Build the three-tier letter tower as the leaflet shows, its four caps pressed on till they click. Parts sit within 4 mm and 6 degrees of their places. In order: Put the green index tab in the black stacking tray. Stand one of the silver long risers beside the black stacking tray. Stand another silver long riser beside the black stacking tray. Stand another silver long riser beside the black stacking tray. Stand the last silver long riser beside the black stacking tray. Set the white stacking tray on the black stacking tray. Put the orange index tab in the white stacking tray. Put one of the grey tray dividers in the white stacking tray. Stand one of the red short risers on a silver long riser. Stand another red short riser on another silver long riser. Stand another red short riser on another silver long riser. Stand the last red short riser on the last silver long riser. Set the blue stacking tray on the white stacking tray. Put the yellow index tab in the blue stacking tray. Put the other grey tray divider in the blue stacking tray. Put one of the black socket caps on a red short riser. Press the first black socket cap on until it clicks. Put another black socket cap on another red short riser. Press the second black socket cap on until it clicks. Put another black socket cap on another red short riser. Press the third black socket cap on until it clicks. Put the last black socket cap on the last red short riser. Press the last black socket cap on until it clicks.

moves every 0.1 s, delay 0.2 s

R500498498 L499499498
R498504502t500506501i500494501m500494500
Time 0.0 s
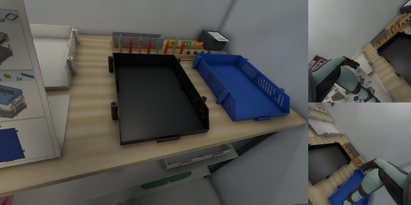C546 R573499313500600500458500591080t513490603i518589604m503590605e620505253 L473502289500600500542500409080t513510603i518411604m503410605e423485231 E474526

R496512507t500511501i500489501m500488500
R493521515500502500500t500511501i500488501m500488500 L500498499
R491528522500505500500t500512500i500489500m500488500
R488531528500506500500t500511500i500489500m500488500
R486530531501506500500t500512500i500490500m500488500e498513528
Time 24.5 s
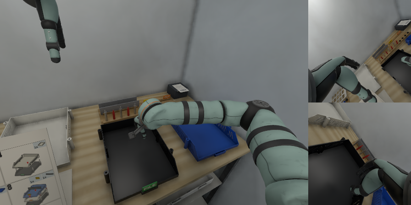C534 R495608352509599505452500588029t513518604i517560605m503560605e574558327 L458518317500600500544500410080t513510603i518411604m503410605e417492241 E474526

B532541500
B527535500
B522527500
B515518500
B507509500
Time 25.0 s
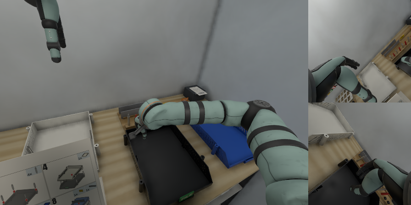C534 R496608352510599505452500588029t513518604i517560605m503560605e579558326 L459518316501600500544499410080t513510603i518411604m503410605e422492240 E474526

hold
R504498498
hold
hold
hold
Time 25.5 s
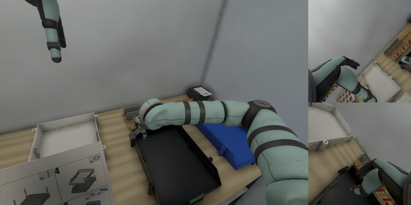C534 R495608352509599505452500588029t513518604i517560605m503560605e577558326 L459518316500600500544500410080t513510603i518411604m503410605e420492240 E474526

hold
hold
hold
R506494506
R512491516501500499500
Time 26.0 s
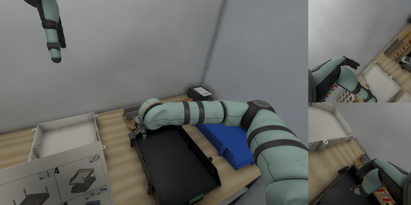C534 R495608352509599505452500588029t513518604i517560605m503560605e578558326 L458518317500600500544500410080t513510603i518411604m503410605e421492240 E474526

R519488527501501498500 L499499499
R524487534501501498500
R527487538501501498500
R528489539502501498500
R528493539
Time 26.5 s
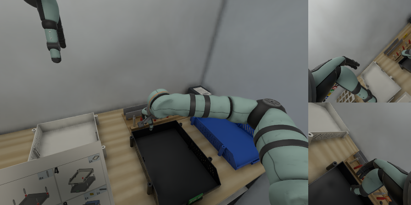C534 R505603366512599506453500588029t513518604i517560605m503560605e584555324 L458518317500600500544500410080t513510603i518411604m503410605e421492240 E474526

R528495539502500498500
R528497539502501497500
R528499540
R528502540502501498500
R528504539502501497500
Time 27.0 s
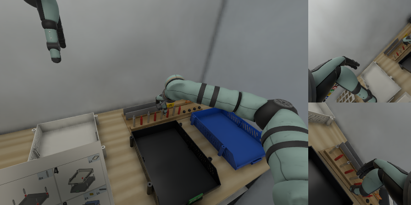C534 R520601388516599507454501589029t513518604i517560605m503560605e586555323 L458518317500600500544500410080t513510603i518411604m503410605e420492240 E474526

R527507537502501498500
R525509535502501498500
R520509528
R513507518502500498500
R506503508
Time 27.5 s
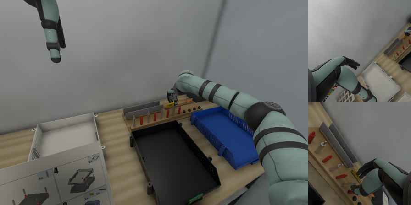C534 R535605410519598509455501589029t513518604i517560605m503560605e580560325 L458518317500600500544500410080t513510603i518411604m503410605e420492240 E474526

hold
hold
hold
hold
hold
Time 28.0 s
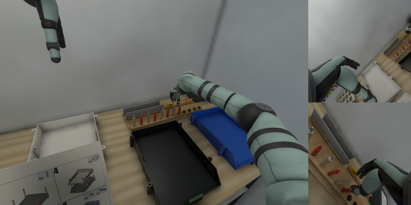C534 R538607413520597510455500589029t513518604i517560605m503560605e578560326 L458518317500600500544500410080t513510603i518411604m503410605e420492240 E474526

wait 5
R499498499
hold
hold
hold
R499508498
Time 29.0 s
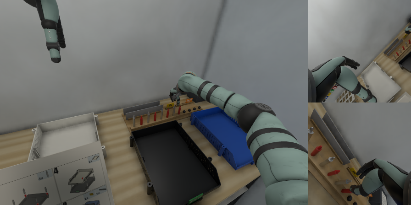C534 R537607414520597510455500589029t513518604i517560605m503560605e578561326 L458518317500600500544500410080t513510603i518411604m503410605e420492240 E474526

R498519498
R499523498
R500521498
R499515498
R499508498
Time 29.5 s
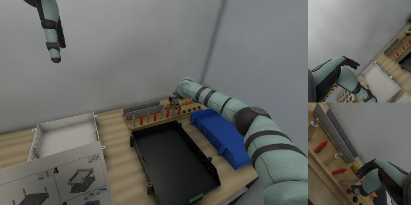C534 R537617413520597510455500589029t513518604i517560605m503560605e577565325 L458518317500600500544500410080t513510603i518411604m503410605e420492240 E474526

R500502498
hold
hold
Rt501508500i500493500m500494500
Rt501512500i501491501m500490501
Rt501510500i501491501m500490501
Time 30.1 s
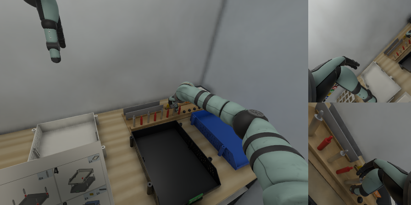C534 R537619413520597510455500589027t513519604i517559605m503559605e576566325 L458518317500600500544500410080t513510603i518411604m503410605e420492240 E474526

Ri500494500m500491500
hold
hold
Rt500503500m501495498
Rt500504499m501494497
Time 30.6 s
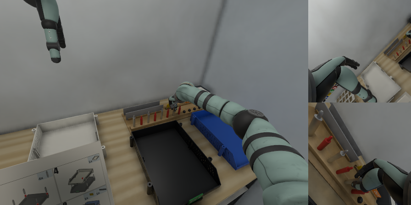C534 R537619413520597510455500589008t514528605i518550606m503548606e577566325 L458518317500600500544500410080t513510603i518411604m503410605e420492240 E474526

Rt499505499m501493497
Rt499507498i500499500m501493496
Ri500498500
Rt498508497i500497499m500494496
R499497498
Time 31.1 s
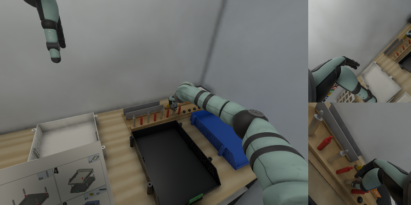C534 R537619413520597510455500589006t514528605i518550606m504545605e577566325 L458518317500600500544500410080t513510603i518411604m503410605e420492240 E474526

R499491498
R500484498
R500480498e500489501
R500478497
R501477492
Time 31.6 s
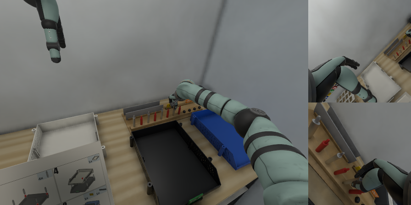C534 R537615413520597510455500590005t514529604i518549605m504545604e577564325 L458518317500600500544500410080t513510603i518411604m503410605e420492240 E474526

R502476485500501500500
R504473473500502501500
R507473461
R508483453500502500500
R508494452499502500500
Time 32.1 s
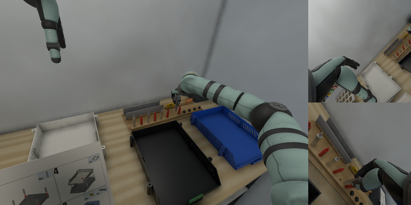C534 R539602402520597511457499590005t514529604i518549605m504545604e590555321 L458518317500600500544499410080t513510603i518411604m503410605e421492240 E474526

R506503461
R503508473499501500500
R501506486
hold
R500498498499500500500
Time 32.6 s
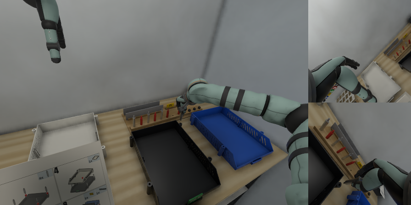C534 R542603386520597510459499591005t514529604i518549605m504545604e600551314 L458518317500600500544500410080t513510603i518411604m503410605e420492241 E474526

hold
hold
hold
hold
hold
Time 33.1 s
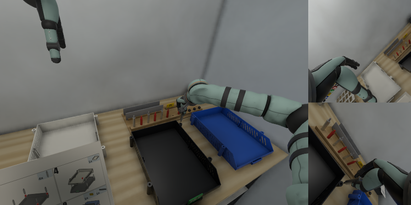C534 R542603386520598509459500591005t514529604i518549605m504545604e601551314 L458518317500600500544500410080t513510603i518411604m503410605e420492240 E474526

hold
R501501499499500501500
R501504499498500503500
R501505499498500503500
R501504499
R500501498500500501500
hold
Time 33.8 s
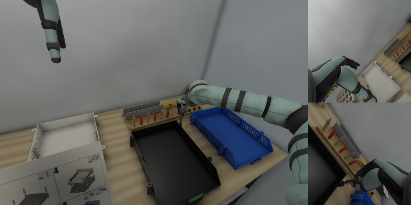C534 R543606386517598507459501591005t514529604i518549605m504545604e601552313 L458518317500600500544500410080t513510603i518411604m503410605e420492240 E474526

hold
hold
hold
R500499500
R501500500
R501501500
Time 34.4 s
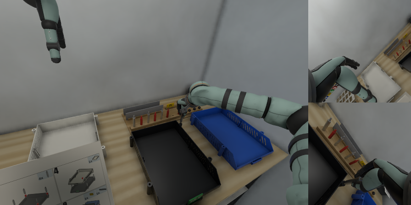C534 R543606386516598507459500591005t514529604i518549605m504545604e601552313 L458518317500600500544500410080t513510603i518411604m503410605e420492240 E474526

R500501500
R500501499
R500500499499500501500
R500500499
R499500499
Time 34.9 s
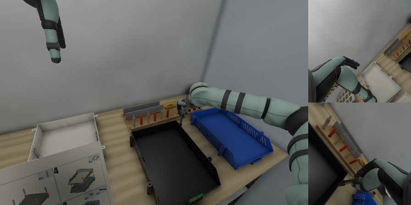C534 R543608386516599506459501591005t514529604i518549605m504545604e601553313 L458518317500600500544500410080t513510603i518411604m503410605e420492240 E474526

hold
R500499498
hold
hold
R500500500499500501500
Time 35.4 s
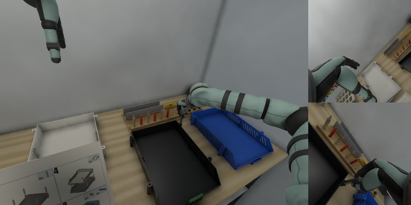C534 R543609386515599506459501591005t514529604i518549605m504545604e601553313 L458518317500600500544500410080t513510603i518411604m503410605e420492240 E474526

R501503500498500503500
R500504500
R500504499499500501500
hold
hold
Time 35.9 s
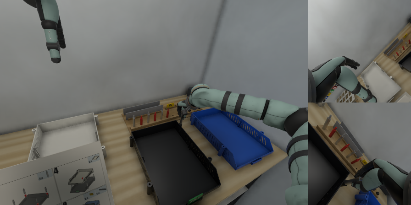C534 R543611387513599503459502591005t514529604i518549605m504545604e601554313 L458518317500600500544500410080t513510603i518411604m503410605e420492240 E474526

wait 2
R500499499t499501500i500500501m500501501
R500498499t501500500i500500501m500499500
R500497499t500499500i500501500m500501500
Rt500499500i500501499m500501499
R499496499t499498500i500502499m500502500
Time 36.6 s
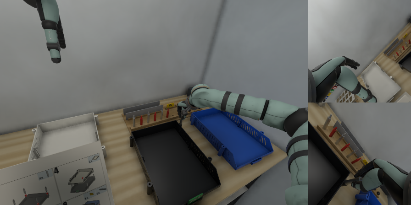C534 R543611387512599503459502591008t514527605i518550606m504546605e601554314 L458518317500600500544500410080t513510603i518411604m503410605e420492241 E474526

R499495498t500497500i500503500m500503500
R500494498t499492500i500508500m500511501
R500492498i500509500m500512501
R499485499m500510501
R499479499m500505500
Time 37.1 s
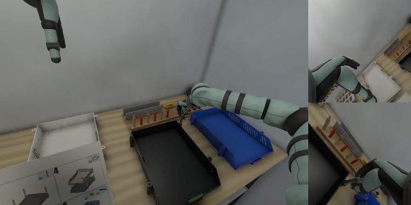C534 R543609387512599503459502591023t513520605i518557605m504555605e601553313 L458518317500600500544500410080t513510603i518411604m503410605e420492240 E474526

R497473500501499500500
R493471503501498500500
R481476512501494498500
R470484520502491497500
R465497524503490497500e466510522
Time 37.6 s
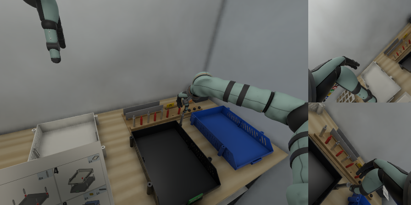C534 R539597390513599505455502589029t513519605i518561605m504560605e598550316 L458518317500600500544500410080t513510603i518411604m503410605e420492241 E474526

R465509524503489497500
R468518521503489498500
R473523517504490498500
R480521512504492498500
R487516507503494499500
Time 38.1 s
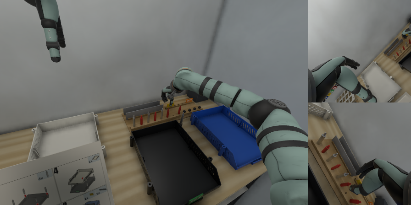C534 R523602402516598512439501579029t513518605i518561605m504560605e581558325 L458518316500600500544500410080t513510603i518411604m503410605e421492240 E474526

R494508503
hold
hold
hold
hold
hold
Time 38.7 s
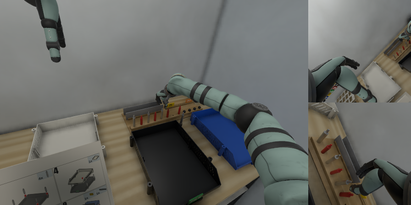C534 R519607405517597515434500576029t513518605i518561605m504560605e577561326 L458518316500600500544500410080t513510603i518411604m503410605e421492240 E474526

hold
R500509497500500499500
R501519496
R501522497
R500520498
R500515498
R500508498500500500500
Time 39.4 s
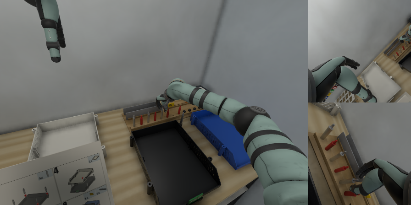C534 R519616404517597515434500576029t513518605i518561605m504560605e576565326 L458518317500600500544500410080t513510603i518411604m503410605e421492240 E474526

hold
hold
hold
Rt501511500i500490501m500489501
Rm500490502
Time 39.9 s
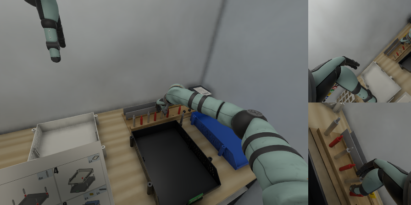C534 R520619404517597515434500575029t513518605i518561605m504560605e576567326 L458518316500600500544500410080t513510603i518411604m503410605e421492240 E474526

Ri500490499m500489500
Rm500493499
hold
Rt500503499i499497499
Rt500505498i499496499m500498499
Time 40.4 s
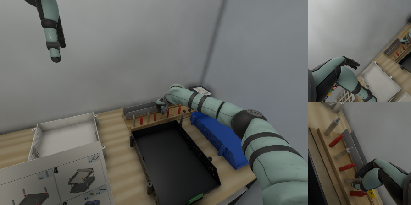C534 R519619404517597515434500576008t514528605i518550605m504547606e576567325 L458518316500600500544500410080t513510603i518411604m503410605e421492240 E474526

Rt499506498i499495499m500497498
Rt499506498i500495499m500496498
Rt499507498i500494499m500495498
Rt499508498m500495498
hold
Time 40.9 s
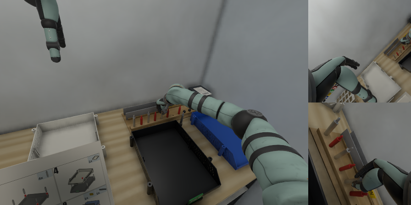C534 R519619404517597515434500576006t513529605i518549606m503546605e576567325 L458518316500600500544500410080t513510603i518411604m503410605e421492240 E474526

hold
R500492499
R500485499
R499480498
R499478498
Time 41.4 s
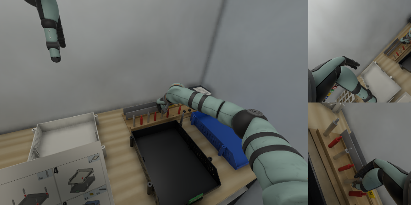C534 R520617404517597514434500575006t513528605i518548606m503545605e576565326 L458518316500600500544500410080t513510603i518411604m503410605e421492240 E474526

R500483498
R500491498
R499495499
R499497499
hold
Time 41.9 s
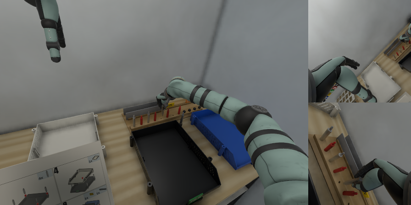C534 R519610404517597514434500576005t513528605i518548606m503545605e577563326 L458518317500600500544500410080t513510603i518411604m503410605e421492240 E474526

hold
hold
Re496510500
Re494521499
Re492527498
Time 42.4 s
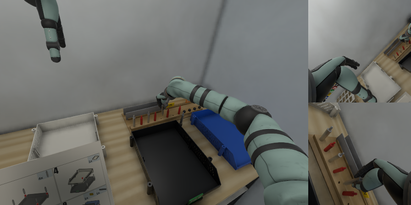C534 R519610404517597515434500575005t512529605i518548606m503545605e577564326 L458518317500600500544500410080t513510603i518411604m503410605e421492240 E474526

Re490528497
Re487528497
Re484527497
Re481526496
Re479525495
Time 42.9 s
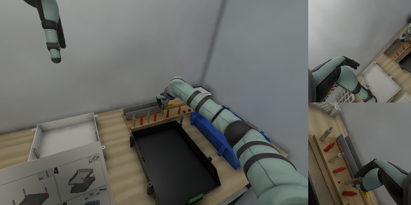C534 R519611404517598514434500575005t512529605i518548606m503545605e572579324 L458518317500600500544500410080t513510603i518411604m503410605e420492240 E474526

Re478521496
hold
hold
hold
R504489493501498499500
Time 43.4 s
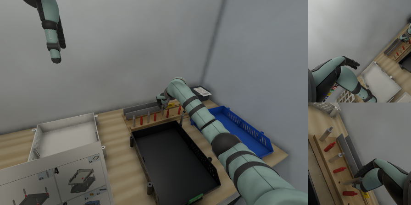C534 R519611404517597514434501575005t512529605i518548606m503545605e565588322 L458518317500600500544500410080t513510603i518411604m503410605e421492240 E474526

R508481486500495499500
R513474478500492500500
R518468471500490500500
R521468467499489500500e528499492
R522471465499489500500
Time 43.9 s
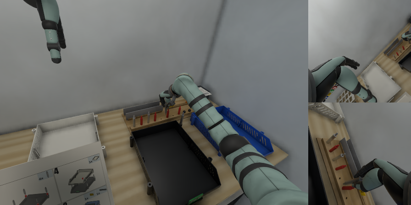C534 R525601396516597517427500568005t512529605i518548606m503545605e575587319 L458518317500600500544500410080t513510603i518411604m503410605e421492240 E474526

R523474463499489500500
R525477462499489500500
R526482460499488500500
R526487459498488500500e533497479
R527492458498489500500e531500476
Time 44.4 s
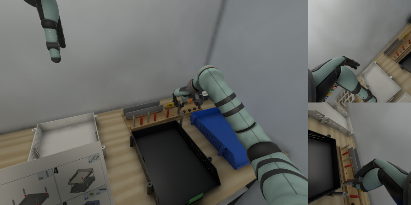C534 R538588376512597521414500551005t512529605i518548606m503545605e594585312 L458518317500600500544500410080t513510603i518411604m503410605e420492240 E474526

R527497458499489499500e531502472
R527503458499489499500e528506469
R526507458498488500500e524510467
R526513460498488500500e519515465
R525518462499489499500e515518463
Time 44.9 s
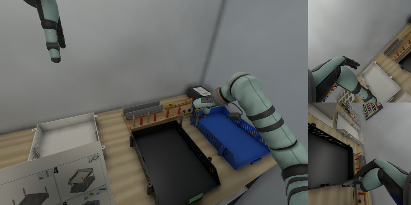C534 R553589355508597523405500532005t512529605i518548606m503545605e610588295 L458518317500600500544500410080t513510603i518411604m503410605e420492241 E474526

R523522464499489499500e510520463
R521524467498489499500e507520464
R516521474498491500500e503516471
R511515482499494500500e501511480
R505508490499497499500
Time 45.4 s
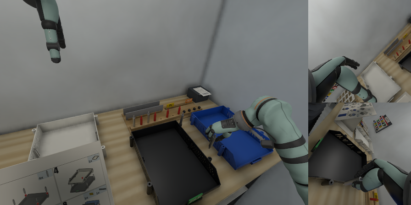C534 R565600338503597524401500513005t512529605i518548606m503545605e615599276 L458518317500600500544500410080t513510603i518411604m503410605e420492241 E474526

R501502496
hold
hold
hold
R499499498499500501500
R498500498498500502500
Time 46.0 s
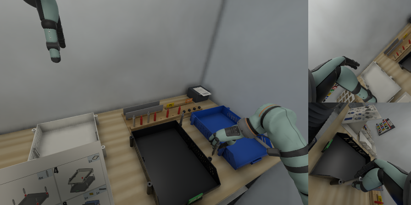C534 R567603335504597523401501511005t512529605i518548606m503545605e615600273 L458518317500600500544500410080t513510603i518411604m503410605e420492241 E474526

R498502498497500502500
R498503498497500501500
R499504498498500501500
R499504498
R499502498
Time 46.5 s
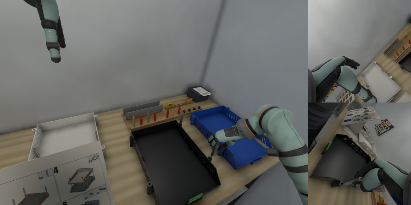C534 R566605335501598519401499511005t512529605i518548606m503545605e615601272 L458518317500600500544500410080t513510603i518411604m503410605e420492241 E474526

hold
hold
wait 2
R500498500499500500500
R500499500
R499500500
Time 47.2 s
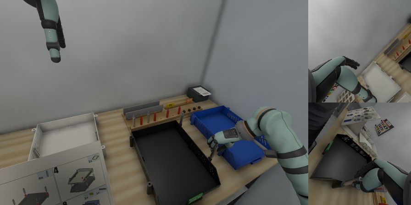C534 R566606335500598517401499511005t512529605i518548606m503545605e615601272 L458518317500600500544500410080t513510603i518411604m503410605e420492241 E474526

R498500500
R498500500
R499501500
R500501500
R500501499500500501500
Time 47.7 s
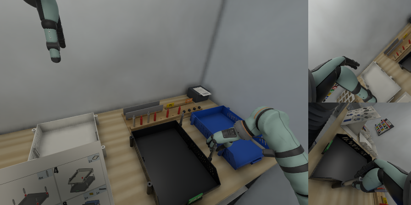C534 R565607336500599517401499511005t512529605i518548606m503545605e614602273 L458518317500600500544500410080t513510603i518411604m503410605e420492241 E474526

R500501499
R500501499499500500500
hold
hold
hold
